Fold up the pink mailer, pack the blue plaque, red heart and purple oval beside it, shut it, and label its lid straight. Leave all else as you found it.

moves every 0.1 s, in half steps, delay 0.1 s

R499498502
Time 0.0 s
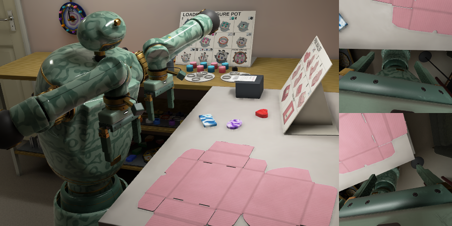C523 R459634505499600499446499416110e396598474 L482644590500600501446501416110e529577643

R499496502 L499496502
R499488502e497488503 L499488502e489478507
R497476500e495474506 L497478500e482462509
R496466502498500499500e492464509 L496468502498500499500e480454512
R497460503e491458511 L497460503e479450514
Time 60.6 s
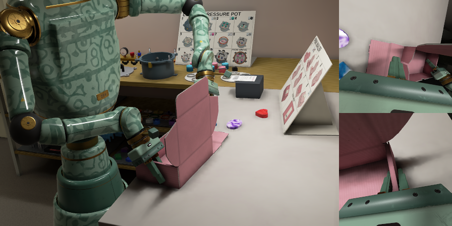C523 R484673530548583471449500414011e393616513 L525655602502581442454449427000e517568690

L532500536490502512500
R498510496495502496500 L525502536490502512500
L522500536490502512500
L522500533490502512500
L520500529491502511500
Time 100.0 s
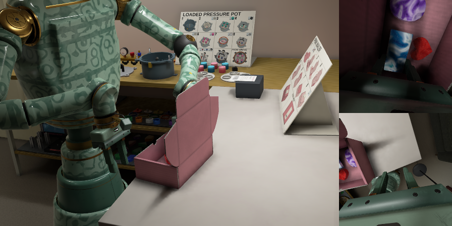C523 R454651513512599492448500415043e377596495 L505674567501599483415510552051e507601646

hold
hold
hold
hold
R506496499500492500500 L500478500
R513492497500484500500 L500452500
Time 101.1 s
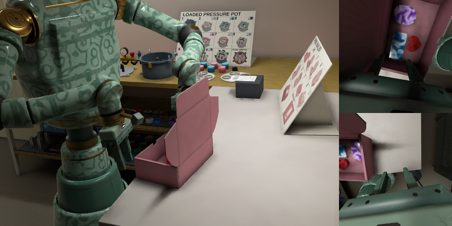C523 R460648512514599497476500403043e381596494 L506654570501599483415509551059e512592650

R527484496501462498497 L526442575502500507500
R525484495500464500500 L528452582
R525486495500464500500 L531458582503502505500
R525486495500462497500 L548460568502502507500
R522486495500462497500 L566462546502500507500
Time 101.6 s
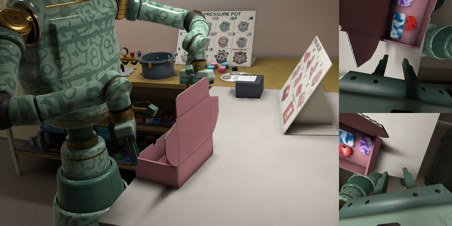C523 R467644510515599503511501401040e387595494 L514640591496599484415505552040e518582669

R524484496501462498500 L577474506502500507500
R526484493500464500500 L580486472502500507500
R525486492500464500500 L561494467
R523486493501462498500 L539496475500500503500
R524484496501462498500 L517498488
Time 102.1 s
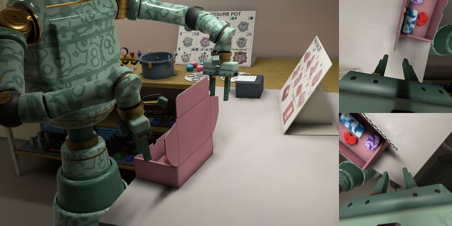C523 R474640508514599509546501411040e393594495 L533635589490599486415499552040e519578667

R524484496501464498500
R524486496501464498500
R523486493498462499500 L500500500
R522484495498462499500
R522484495501464498500
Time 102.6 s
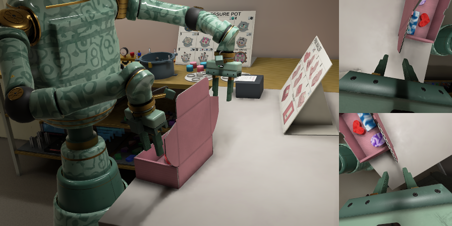C523 R481636507510599514574501433040e402592497 L534635588490598486415499552040e519578665

R518488497501474498500
R511492496498482499500
R504496498
R500498500500498500500
hold
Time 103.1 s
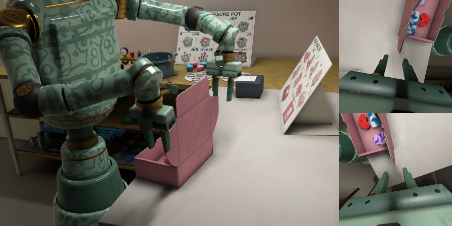C523 R484634506508598516586501448040e407590498 L534635588490598486415499552040e519578665

hold
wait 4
R508498509 L492498491
R519498521 L482498480500498500500
R528498536500498500500 L474500466
R529500544 L471500456500498500500
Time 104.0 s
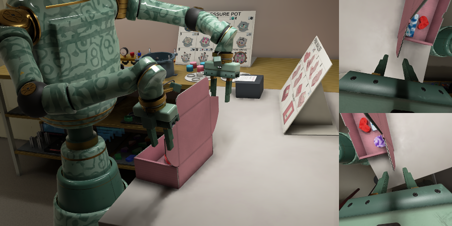C523 R487634509508598516586501449040e409590499 L532635585490598486414499551040e519578663

R523500539500498500500 L477498461
R514498527e517508514 L486498476500498500500
R507498513 L492498491
hold
hold
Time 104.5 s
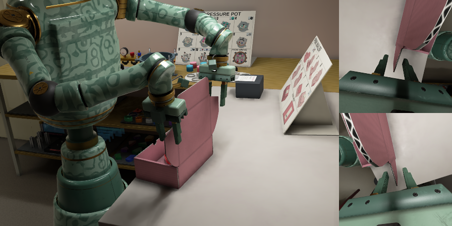C523 R492634516508598516586501450040e415591503 L527635578490598486413498550040e519578656

R497500500500500500461 L498500499500500500460
hold
hold
hold
hold
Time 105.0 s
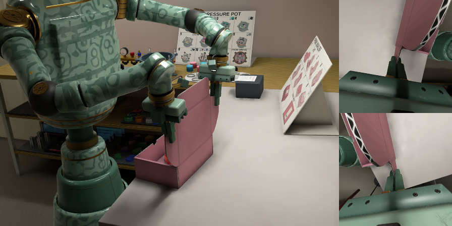C523 R491634516508598516586501450002e415591503 L527635577490598486414498550002e519578656

R496498502498508499500 L497498503500492497500
R493498505498516499500 L493498505500482497500
R489498507498526499500 L489500507500472497500
R487500510500534497500 L487500507500466497500
R486500511500538497500 L484500507500462497500
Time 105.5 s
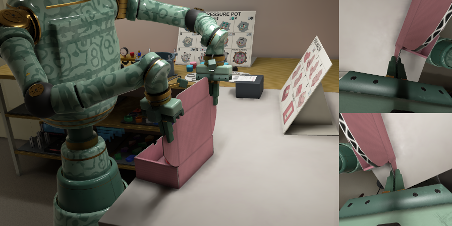C523 R490634517511598514580500440002e413592502 L526635578493598484408500539002e519578658

R487500513500538497500 L484500507498462499500
R487500513500538497500 L485500506498462499500
R489500514500538497500 L485500503500462500500
R490500512500538497500 L483500502500462500500
R491500514500538497500 L483500502498462499500
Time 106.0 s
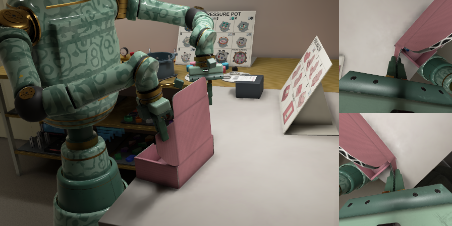C523 R487634520519598507550496413002e407593499 L521635579503598480400503501002e520577662

R492500516500538497500 L483500502498462499500
R492500516500538497500 L482500500498462499500
R493502515500536497500e499508504 L481500498497462500500
R495502516500536497500 L483502496497462500500
R496502517500538497500 L484502495497462500500
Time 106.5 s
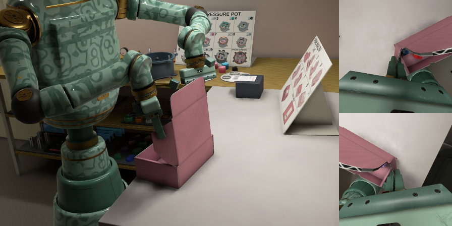C523 R485634524524597499516495401002e405594499 L517635579512597480407504464002e520577662

R496502517500538497500 L484500495497464500500
R499502517501536496500 L482502493497464500500
R499502517501536496500 L484502492497464500500
R500502518503536497500 L484502492496464502500
R502502517503536497500 L485502490496464502500
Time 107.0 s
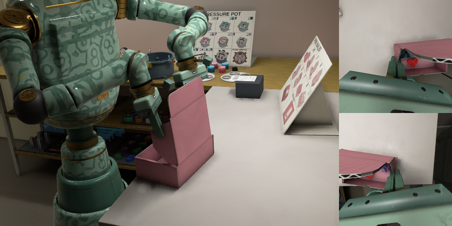C523 R484635528527596491478497402002e406595500 L513636578521596482426503433002e520577658

R503502518501536496500 L483502489496464502500
R503502518501534496500 L484502487496464502500
R503502518501534496500 L484502487496466502500
R503504518501532493500 L485504490494468501500
R495510519494518485500e493524512 L481510498490482490500
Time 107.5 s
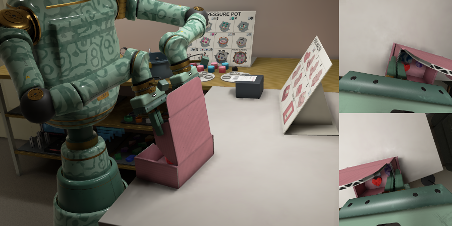C523 R485635531527595483445501416002e409595502 L511636576528595485454500411002e519576652

R482518519486502476500 L474518507485496477500
R478524518481496472500 L471522510484504472500
R478526518480496474500 L473524511487504471500
R479528516482496475500 L474526510487504471500
R480528515482496475500 L475526508489504473500
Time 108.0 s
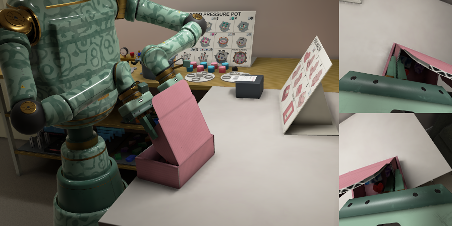C523 R480640535549581469442504419002e400603504 L505641578551581472459495409002e517582653

R481530513482496475500 L477528507489504473500
R481532513482498475500 L479530506489504473500
R483534512482498475500 L481532505490504471500e465562505
R484536510482498475500 L483534505488504470500e458570510
R487536510481498476500 L485536503490502471500e458564510
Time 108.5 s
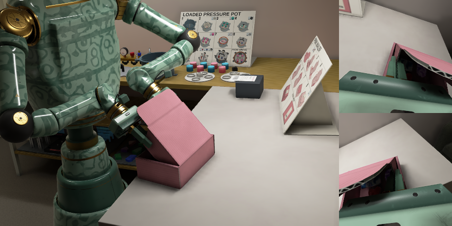C523 R476647538570557457445507417002e389610506 L501648581571558460456493411002e510597654

R488536508482498478500 L487534503490502471500e460556508
R491528508487498484500 L490526502494502479500e467540506
R494520508492498491500 L493518499497500487500e476526504
L496510499
R498508506
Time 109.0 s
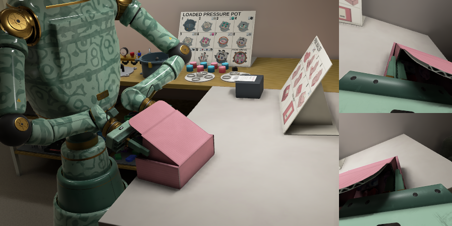C523 R474653538580536452447507416002e386614510 L499655582581536454453492412002e501610657

R498506506499500504500
hold
hold
L497504497506500502512
hold
hold
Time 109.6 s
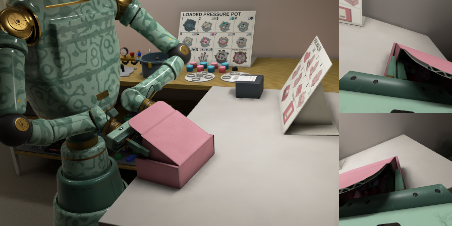C523 R474653539580535452446507416002e386614510 L499655582581536454453492412011e501610657

hold
L496500502
L484498510e487516513
L468498518e473530527
L448496530e457542537
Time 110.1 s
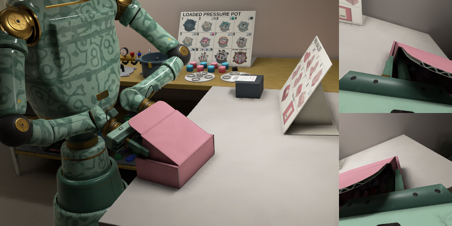C523 R473653539580535452446507416002e385615510 L497655582581538454453494412014e500611657

L442496540501500498500e450542549
L479494555504504498500e484512564
L528492564508510499500e533468568
L549490548517518501500e559438551
L549484522524522502500e565426527
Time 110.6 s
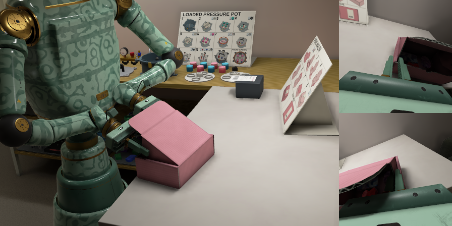C523 R473653539580535452446507416002e386615510 L491654595579540453450497413014e495615672

L544480500527526501500e563424508
L541478484527526501500e557424497
L542476477527526501500e549424491
L541476474527526501486e544422490
L539476475527526501500e539424490
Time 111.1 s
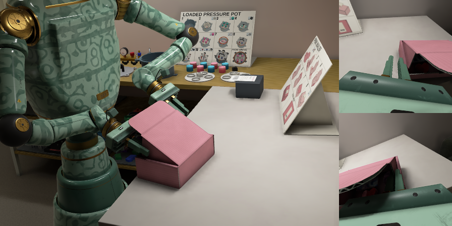C523 R473653539580535452446506416002e386615510 L503648595566553447431516429014e511595674

L537476473527526501500e533424488
L535478469527526501500e528426481
L532484464529526503500
L523490456527526504500
L515494450526526503500
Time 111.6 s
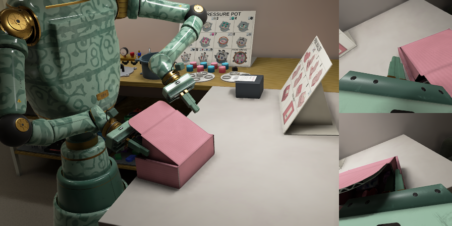C523 R473653539580535452446506416002e386615510 L513643586552568448416530455000e520575670

L506502448527526501500
L497506446527526501500e502458427
L493508448527526501500e496462422
L493510448527526501500e492464427
L493512448529528503500e487468425
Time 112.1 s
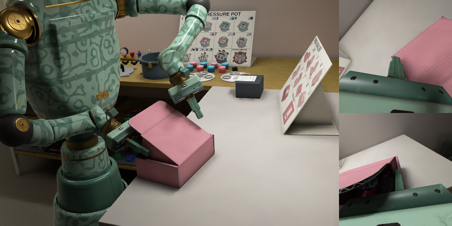C523 R473653539580535452446506416002e386615510 L514644572539581456408536486000e521563652

L492512450529528503500e481472425
L494510451527526501500e477478427
L494508451527526501500
L494514451527526501500
L497516453527526501500
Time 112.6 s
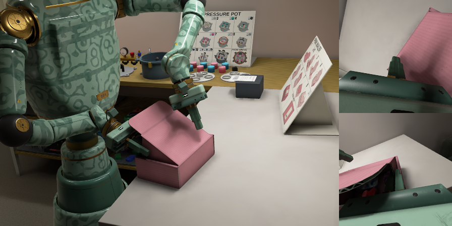C523 R473653539580535452446506416002e386615510 L513648558528591470408534519000e516556631

L498522458526528503500
R500506500502498504512 L499532460526526503500
L502554463519518502500
R499502502 L505574465510510500500
R485498509 L505568481
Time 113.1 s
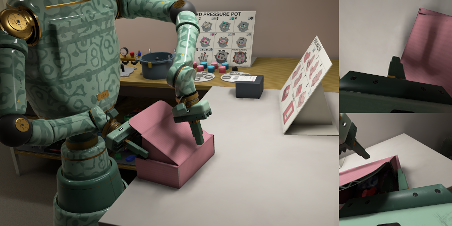C523 R473654539580536452447507416014e386615510 L513654547521597486414525545000e505566615

R468496520499500502500e485506506 L502550494
R449496534e476510511 L500526500
R441496535e466512511
R448498501505500509500e463492488
R461500466510500519500e468466464
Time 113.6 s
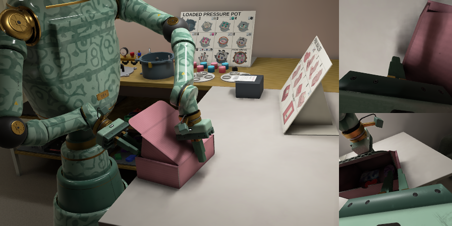C523 R463653545580537452447506416014e380617512 L514668543521597488416524548000e499576611

R473502454514498524500e475454454 L500500500
R476502460516498528500e481454456 L502500501500500497500
R477494465516498531500e485454462 L504496498493500487500
R477484471516498531486e489454466 L508492496486500473500e511488509
R484474482516500531500e500460472 L508490496481500466500e515502517
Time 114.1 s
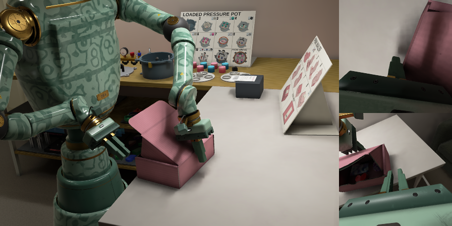C523 R455653535569561460447504415014e373605501 L514667543525596486417529548000e500575611

R489466494516500531500e510468478 L507492498479500465500e510510516
R493464505518498532500e524474483 L507492498479500465500e504514511
R496466515518498532500e536482488 L506492499482500468500e503524513
R500472528516498531500e552492496 L503496500488500480500e501522511
R505478538516498531500
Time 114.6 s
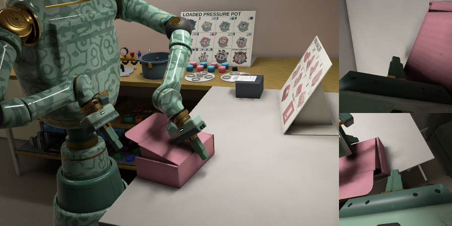C523 R452646533550582471448502415000e377597495 L516664542549582472429557541000e502578615

R509488543518500532500
R508498548518500532500
R508502553516498528500
R512502559514498524500
R520502573509500515500
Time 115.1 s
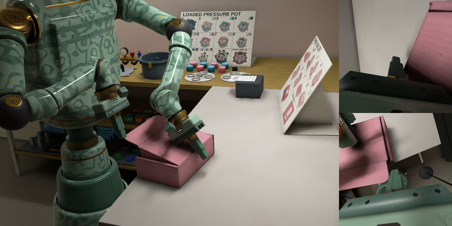C523 R454642546522597487449500414000e395597497 L516664542553579469432562539000e502578615

R529502591503500505500
R534508597
R533514589
R527518565e547522553
R518518541
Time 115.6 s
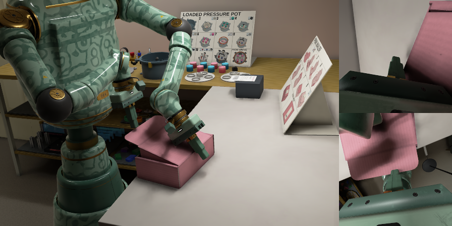C523 R461644569515598490450499414000e418599511 L516664541553579469432562539000e502579615

R508512519
hold
hold
hold
R502512501
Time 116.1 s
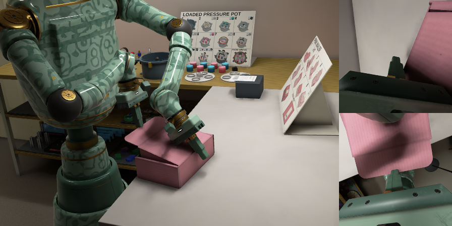C523 R464647575516598491450500414000e421602516 L516664542554579469432562539000e502579615

R504526501
R507542501500502500500
R509556502
R507562501500502500500 L502500501498500499500
R507560498
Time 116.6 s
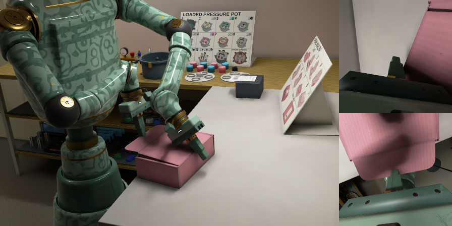C523 R465657575515598491449500414000e418607518 L516664542554578469432562539000e502579615

R505560497
R501560498500502500500
R497552500
R498536499
R506526492
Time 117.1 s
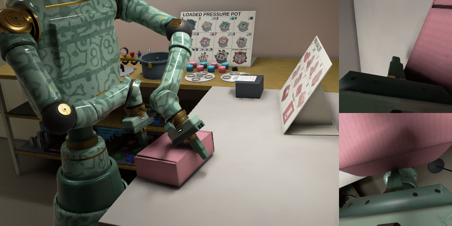C523 R467670575516598490448500415000e414613522 L516664542554578468433563539000e502579615

R517518485500502503500 L500506500502500501500
R533504475 L498508499505504509500
R544482471 L490510500510506519500
R536460475 L483514505515504525500
R526440480 L474514510517502529500
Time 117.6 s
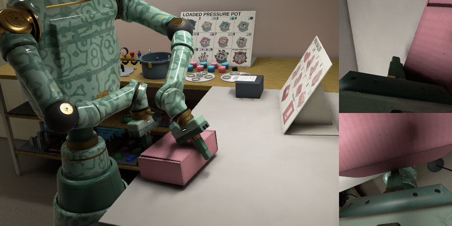C523 R470671573512599493448500415000e415612522 L519664541547584472429555544000e502578615

R524434481 L468516510516502531500
R529438477 L467518512516502531500
R544452468 L466518511517502529500
R557466459 L464514509516504528500
R558476454 L462512508508504519500
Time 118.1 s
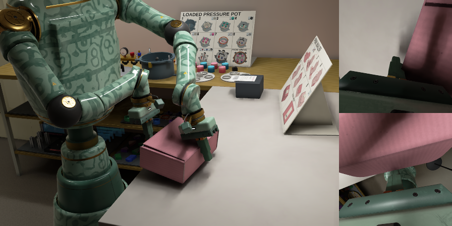C523 R472660573510599495449500414000e419607519 L518666542523596487418527550000e500580614

R553482453490504487500 L461514507
R499498502500500500500 L499498502500500500510
L497498500500500497505
L494498501
R507496495
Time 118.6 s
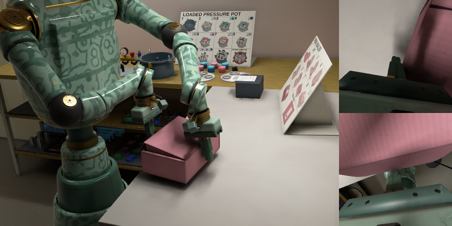C523 R472660573506600497449501414000e420607520 L519666542518598490416520550000e498581612

hold
hold
R498498499494500492500 L497502500
R497498500490502484500 L497508500
R494502501486502479500 L496514502
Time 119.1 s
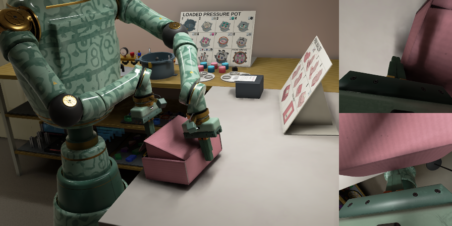C523 R473660572511599494449500414000e420607520 L519666542519598490416521550000e498581612

R493508502483502476500 L494516501497502500500
R494512501481502472500 L489516501
R497512500483500473500 L486512504
R497508500486500479500 L485506506500502500500
R497506500491500485500 L489500504
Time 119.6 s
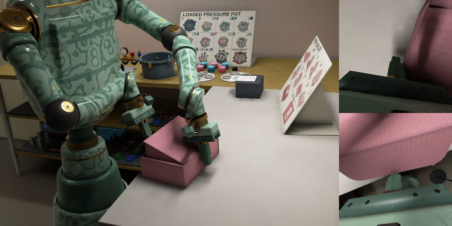C523 R472662573533592479448500415000e416611521 L517670543518598489417522551000e497584613

L493488502500500503500
R501500498498500499500 L493480502
L496484502502502501500
L497492500
R500500500
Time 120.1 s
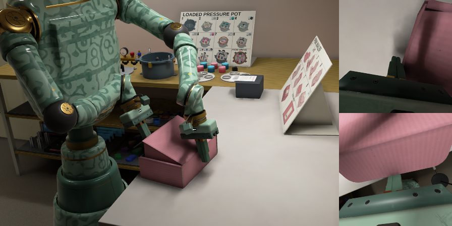C523 R471662573538590477448500415000e415612522 L516668543517598489417520552000e499582614

hold
hold
R504496498503500503500
R508492496503502505500
R515486494504502508500
R519484492505500509500
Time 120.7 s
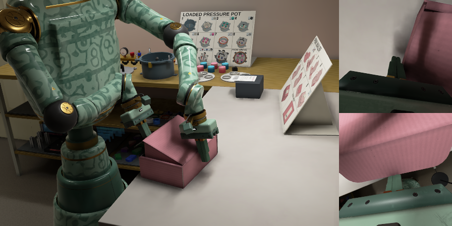C523 R472662572536591478447500415000e415612522 L516667543517598489417520552000e499582613

R522484489507502511500
R520486488507502511500
R518490491506500508500
R513494493505500507500
hold
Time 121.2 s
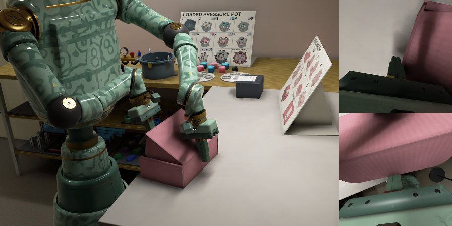C523 R476659570528594482447500415000e419608520 L516667543517598489417520552000e499582613

hold
hold
R511494496505502507500
R520490491510502513500
R526490487512502517500
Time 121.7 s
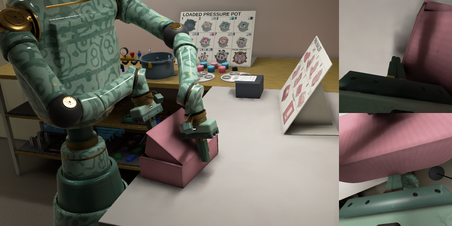C523 R477658570525596484447500415000e420607520 L516667543517598489417520552000e499582613

R523494488512500517500
R519496490510500513500
R513496493506502508500
R504496498505502507500 L500506500497500497500
R499498502504500508500 L501510498495500493500
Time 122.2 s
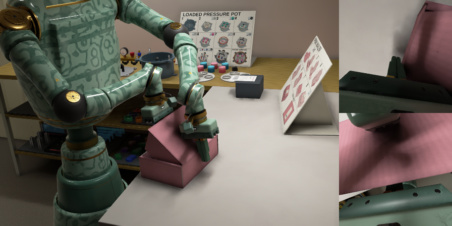C523 R483657567511599493446500416000e424604520 L516667543516598490417519552000e499582613

R497498503505500509500 L505518497493500489500
R499498502505500507500 L509526495493500487500
R501496498503500503500 L512532494490502484500
L512530492488502483500
R503496500 L512522494490500487500
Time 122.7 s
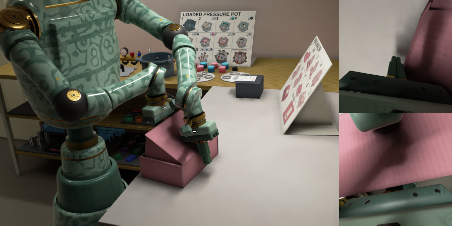C523 R482658567504600497446500416000e425604521 L517670542523596486419527552000e499583614

L508522496492500488500
L508522496
L507522498
hold
hold
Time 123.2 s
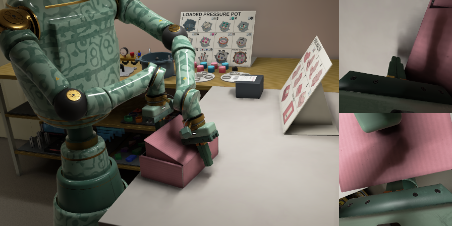C523 R482658567504600497446500416000e425604521 L518670541526595482420532551000e498584614

R496496502
R488494508
R477480515497500495500
R472464519493500489500
R481446513492500488500
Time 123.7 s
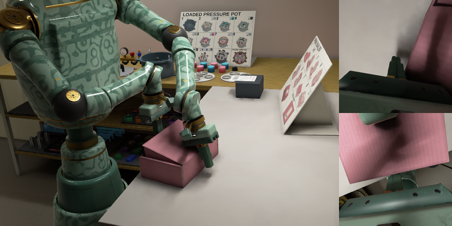C523 R479656569506600496446500416000e424603520 L519672541527595482420532551000e498584614

R500438500493500489500
R527450483495500493500
R543474473
R541508474
R528540481
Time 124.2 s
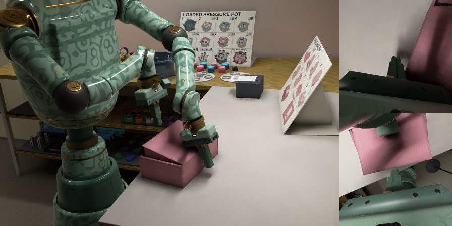C523 R481643568514599491446500416000e427596517 L519672541528594482421533551000e498584614

R512562492
R500566500
R496554502
R496536502
R497520500498500499500
